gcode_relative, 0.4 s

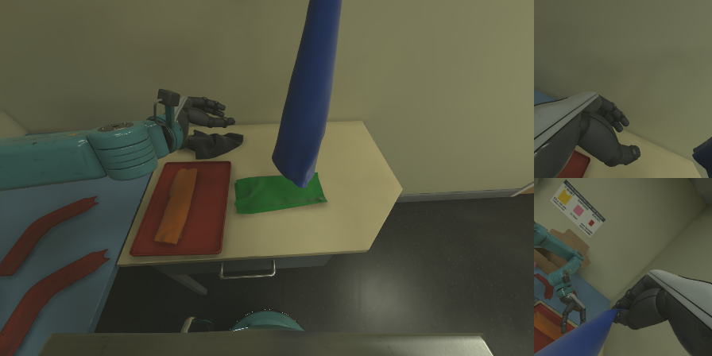R 533 -75 1371, 1 45 -89, 3 89 45, 0, tips 15 42 125, 22 49 125, 5 45 124. L 531 98 1101, 48 -78 -41, -85 -53 1, 36, tips 15 -21 125, 21 -73 125, 4 -73 125. Base. Head 0 52. Camera 142 0 1361, 62 0 -78, 0 -100 0

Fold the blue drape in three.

T1 G91 G1 X0.0 Y0.0 Z0.0 A0.0 B0.0 C0.0 S0.3
T2 G91 G1 X0.0 Y0.0 Z0.0 A0.0 B0.0 C0.0 S36.6
